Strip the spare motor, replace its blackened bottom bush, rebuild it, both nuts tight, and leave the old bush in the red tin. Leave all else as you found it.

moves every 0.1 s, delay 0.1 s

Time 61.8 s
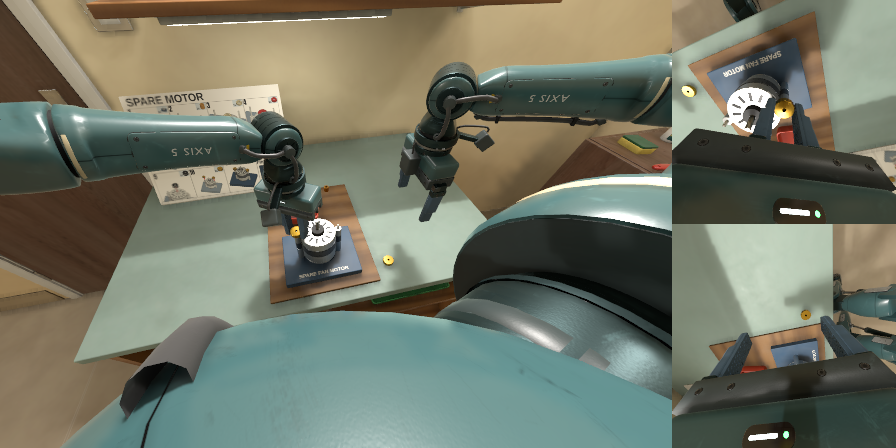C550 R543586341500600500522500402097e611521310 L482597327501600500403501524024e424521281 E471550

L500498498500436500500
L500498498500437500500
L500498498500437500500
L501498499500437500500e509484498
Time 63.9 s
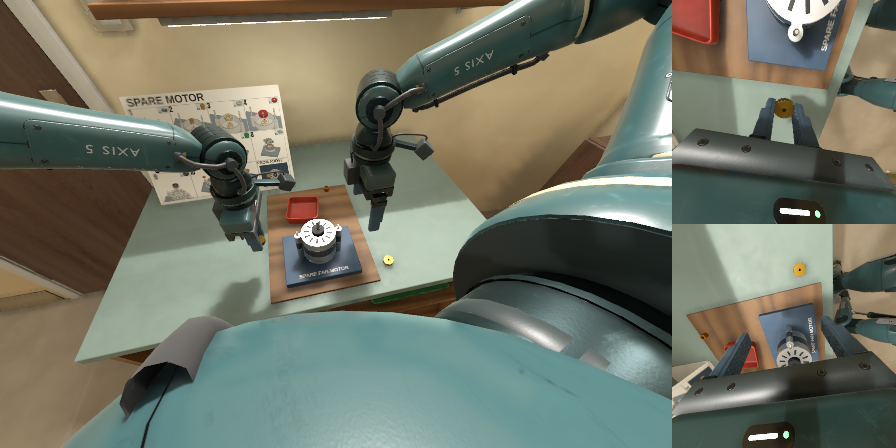C550 R514587334501600500522499402097e579496325 L459601322500600500509500400024e414509273 E471550

R453500489e462510519 L458535491500508500500
R461500492e467506513 L470538493500505501500e481526495
R472500494e475501506 L484540496e489531501
R485500497e487499502 L495533499e494529503
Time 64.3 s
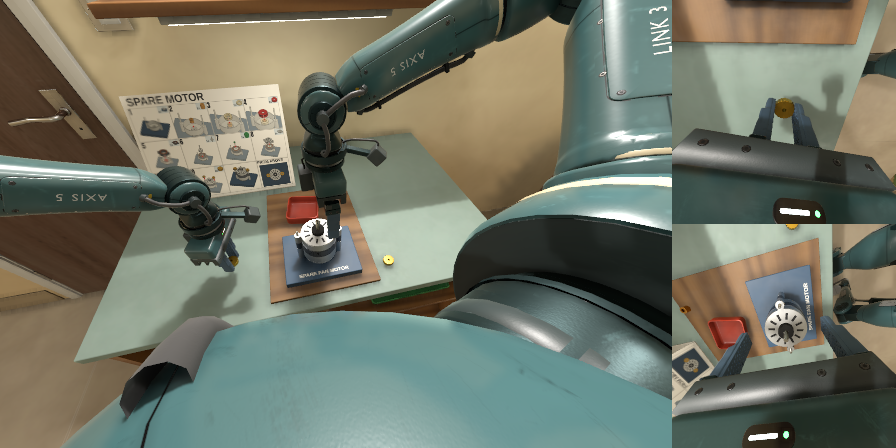C550 R496586330501600499522499402097e563498332 L442616318500600500499500400024e403518270 E471550

R495500499500500501500 L499522500e495524501
L500511500
hold
L500502500
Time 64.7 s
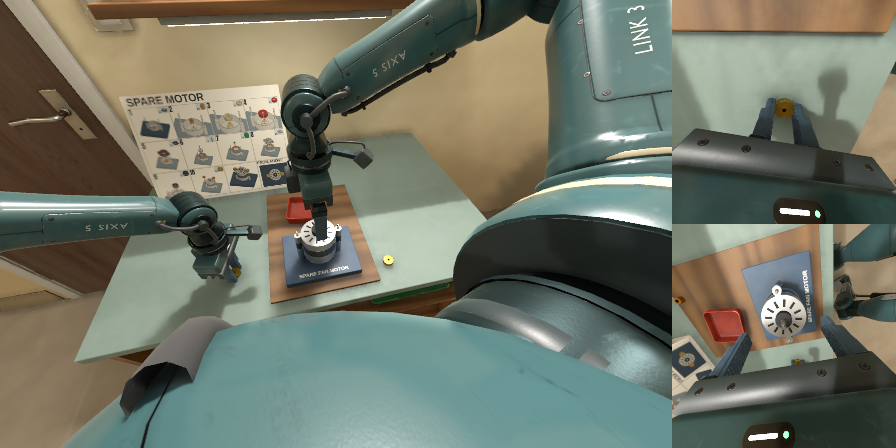C550 R492587329501600500522499402097e559498332 L441626318500600500499500400024e401528270 E471550

hold
hold
R499512500
R499524500
R499529501
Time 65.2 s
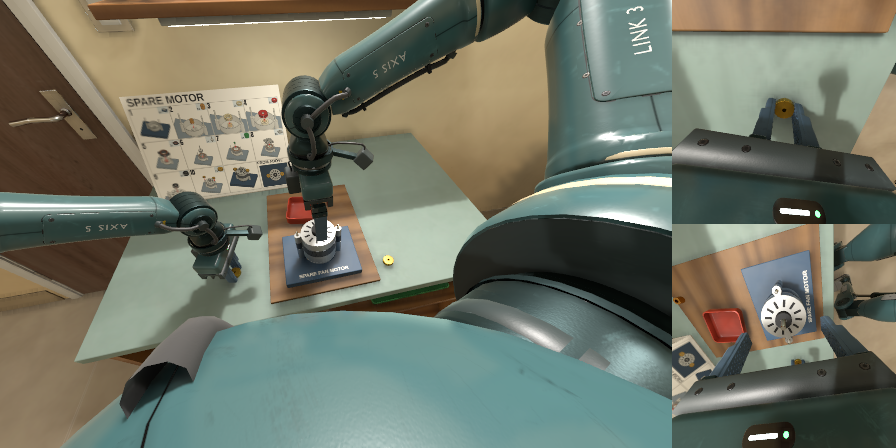C550 R492588329500600500522500402097e558498333 L441626318500600500499500400024e401528270 E471550

R499526501e493514508
R500523500e496517508
R500520500e497515507
R500512500e498509504
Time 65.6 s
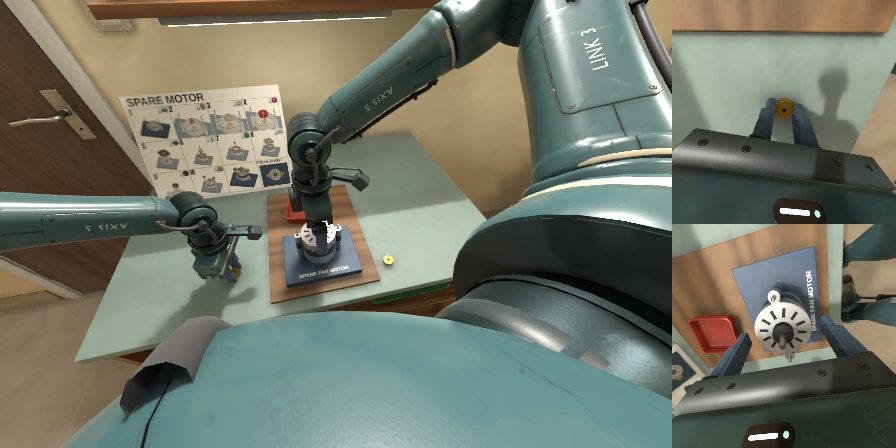C550 R491599329501600500522499402097e555504336 L441625318500600500499500400024e401528270 E471550

hold
hold
R500500501500500500460
R500500501500500500460
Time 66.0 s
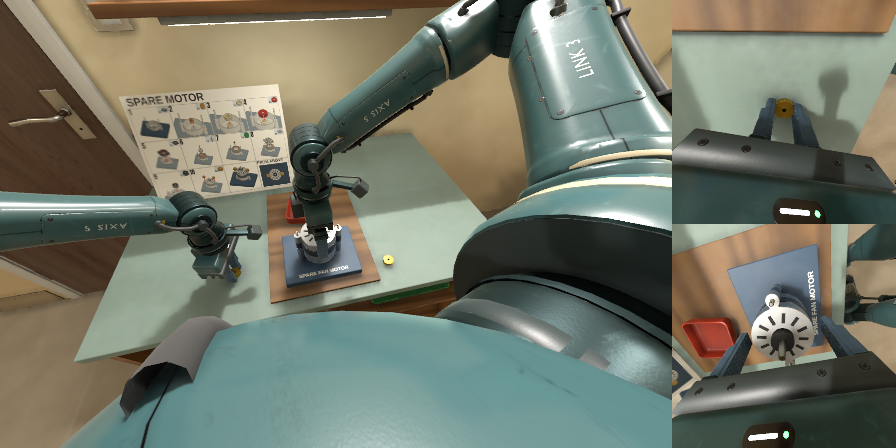C550 R492602329500600500522499402097e554506337 L441625318500600500499500400024e401528270 E471550

R500500501500500500460
R499500500500500500460
R499500500500500500490
R499500500500500500490
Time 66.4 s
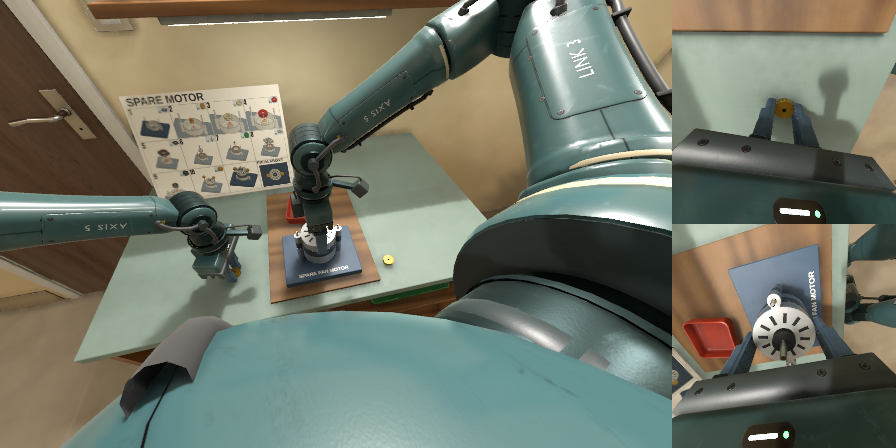C550 R491602329501600500522500402077e554506337 L441625318500600500499500400024e401528270 E471550

R500500500500500500490
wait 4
L500500500
hold
hold
hold
R500485500 L500500500500500500510
R500470499
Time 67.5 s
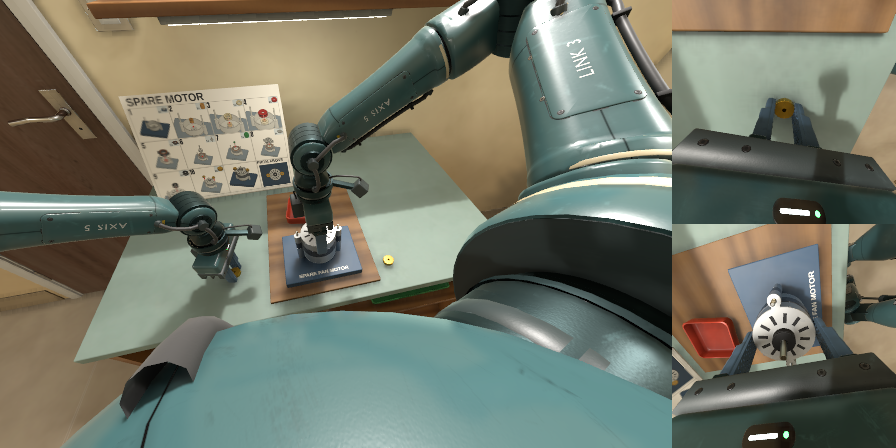C550 R492602329500600500522499402077e554506337 L441625318500600500499500400024e401528270 E471550

R500458499
R502457500
R511468501
R523484503e530500494 L500498500
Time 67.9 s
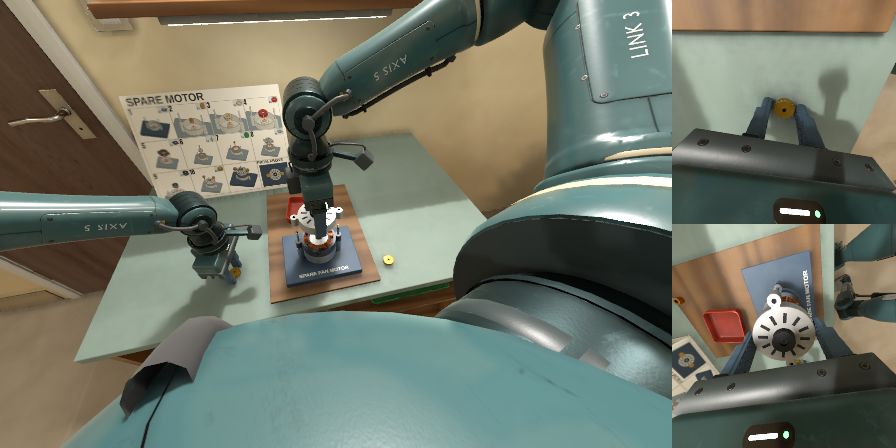C550 R492585329500600500522500402077e559499333 L441625318500600500499500400034e401528270 E471550

R538497506e543509493 L501486500
R548503508e552516490 L504471501
R553507508 L514460503
R553511507 L525456505500500500492
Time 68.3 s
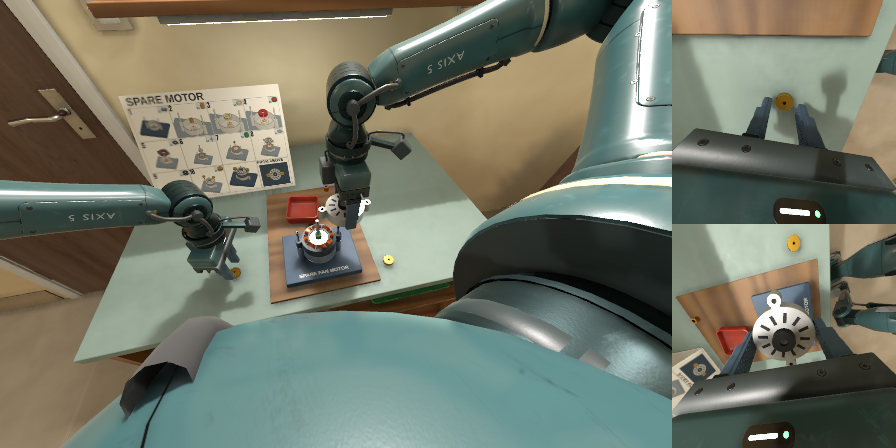C550 R506584331500600500522500402077e576502329 L441620318500600500499500400034e400524269 E471550

R551518507 L534457508
R548525507 L538460509
R546531507 L541462509
R545533507 L542463509
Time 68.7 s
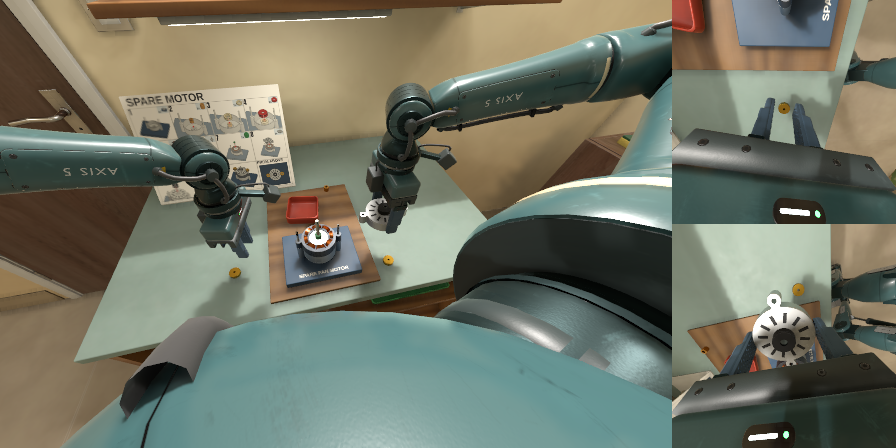C550 R529592335500600499522500402077e598514321 L456600321500600500499500400026e407515271 E471550

R544533506 L544467510
R543533506 L547473511500500499500
R541535506e524559461 L551484512
R538536505 L552494512
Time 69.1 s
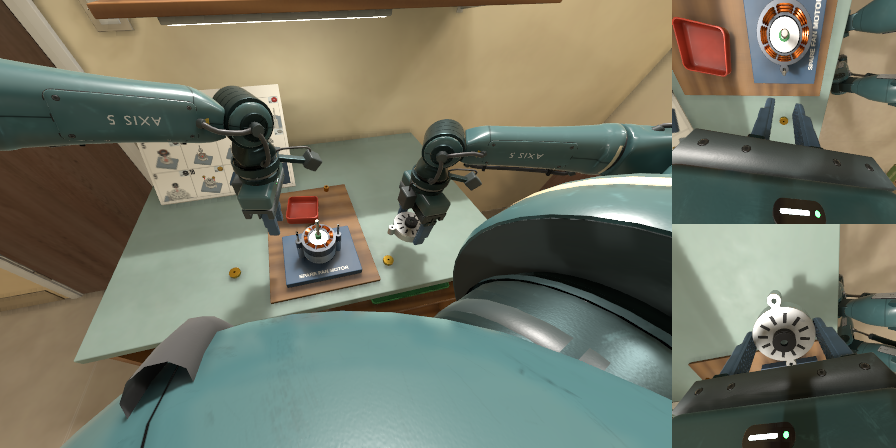C550 R545604337499600500522500403077e614537308 L472588325500600500499500400026e419510276 E471550

R527537503 L545500510
R513537502 L534501507
R504530501 L518500504
R501520501 L506500502
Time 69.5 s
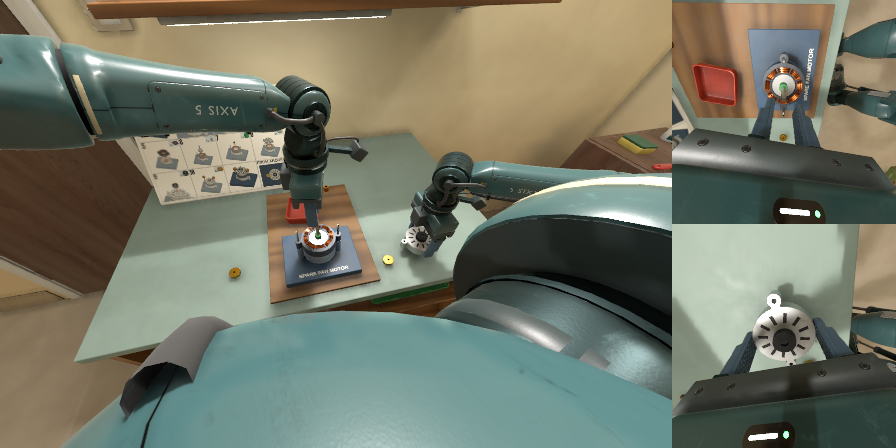C550 R556621338500600500522500402077e618550298 L492587329500600500499500400026e435512282 E471550

R500510501
hold
hold
hold
hold
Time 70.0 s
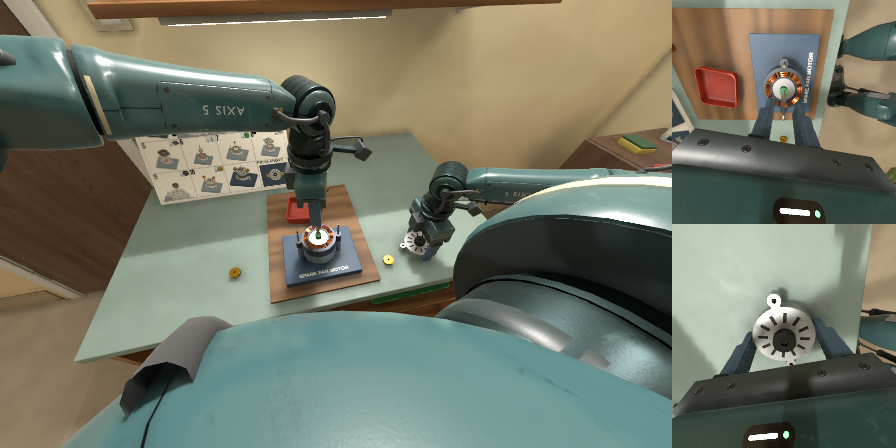C550 R556625338500600500522500402077e617547301 L493587329500600500499500400026e436512282 E471550

L500513500
L500526500
L500530500
L500525501
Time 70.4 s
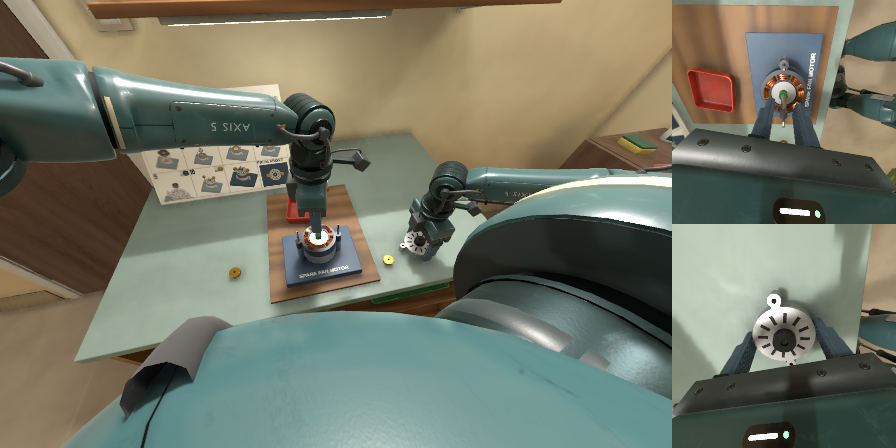C550 R556625338500600500522500402077e617547301 L493593329500600500499500400026e437515283 E471550

L500515501
hold
L500500500
L500500500500500500474
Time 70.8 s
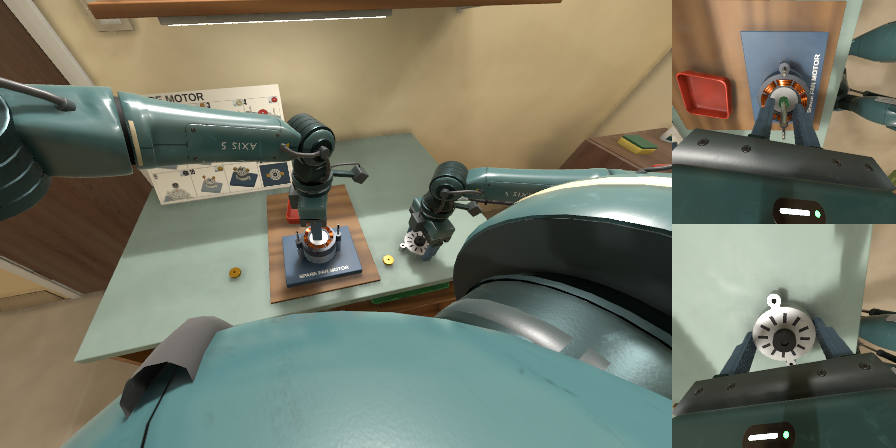C550 R556625338500600500522500402077e617547301 L493599329500600500499500400026e437518284 E471550

hold
hold
hold
hold
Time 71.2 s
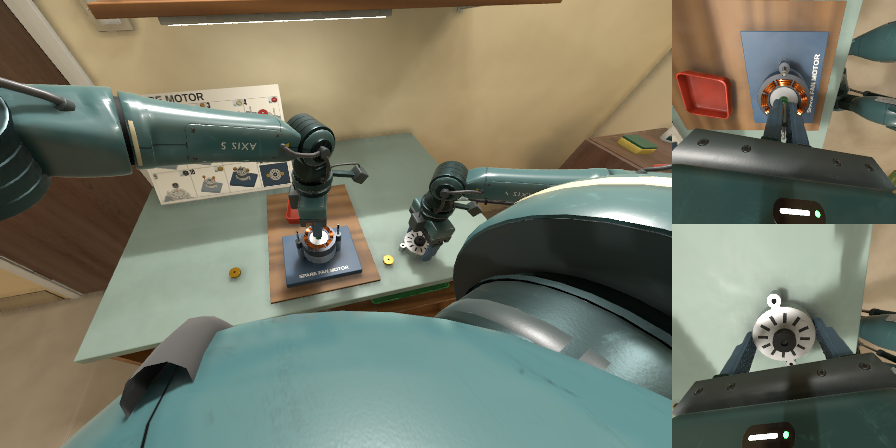C550 R556625338500600500522500402077e617547301 L493599329500600500499500400007e437518284 E471550

hold
hold
hold
R500500500
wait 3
R500500500500500500520 L500484500
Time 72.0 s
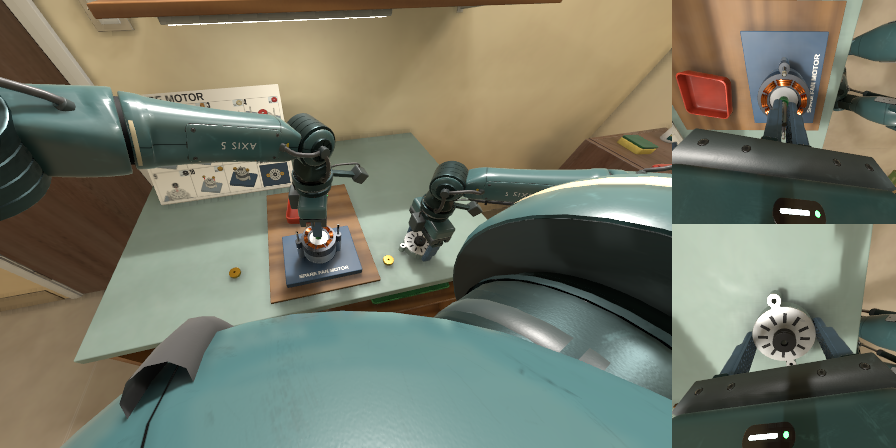C550 R556625338500600500522500402077e617547301 L493599329500600500499500400007e437518284 E471550

L500467500
L500453500
L498449499
L490455497
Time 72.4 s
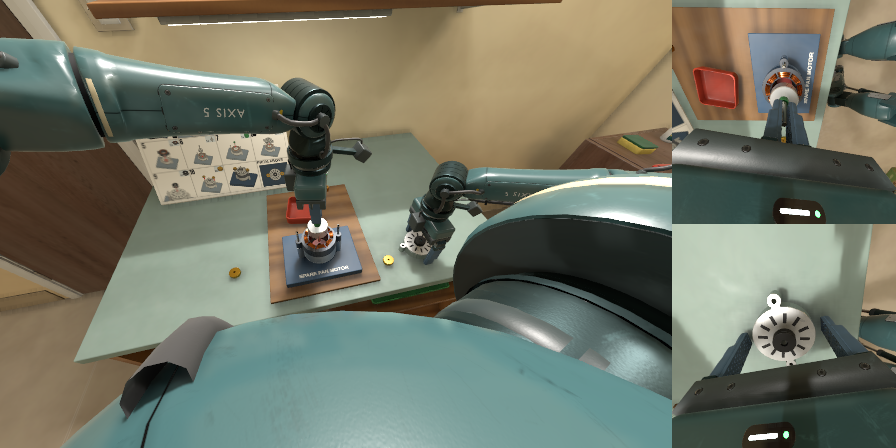C550 R556625338500600500522500402097e617547301 L493585329500600500499500400007e436513282 E471550

R500498500 L479467493
R499487500 L464483487
R496474499 L453493483
R485465497 L447499481
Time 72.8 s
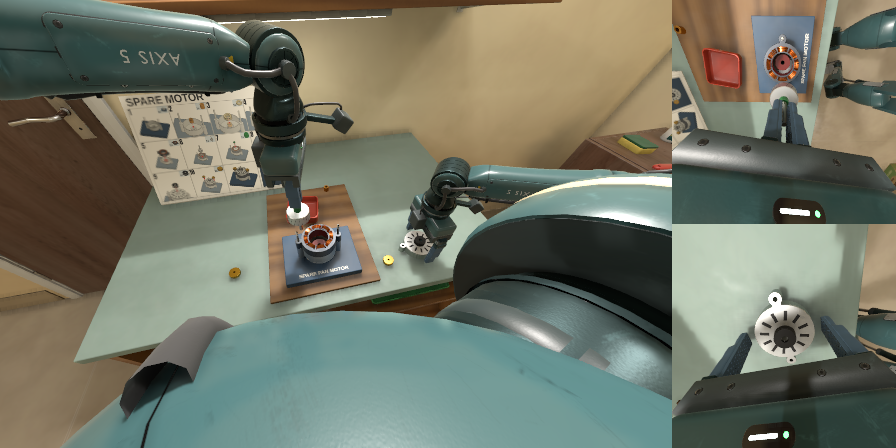C550 R556621338500600500522500402097e617548300 L482573325500600500499500400007e428504277 E471550

R472463496 L447500481
R462465496 L446500481
R457470494e468431545 L447500480
R455472493e460436540 L447500480
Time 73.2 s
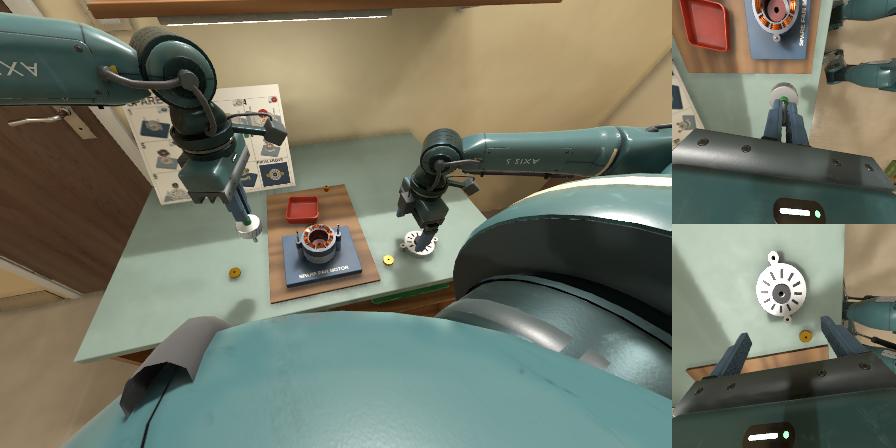C550 R544607337501600500522500402097e613537308 L459573318500600500499500400007e409502267 E471550

R453473492 L448500481
R452474493500500501500 L457499485
R451478493 L467499488
R450485493 L482499493
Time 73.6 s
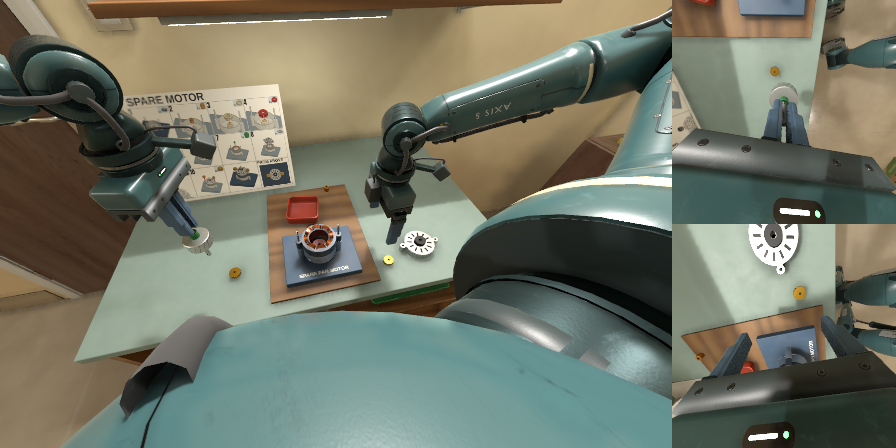C550 R525596334501600500522500402097e596513323 L440573311500600500499500400007e394503254 E471550

R447492493
R446497493e443486518
R448500493e446493515
R456501493
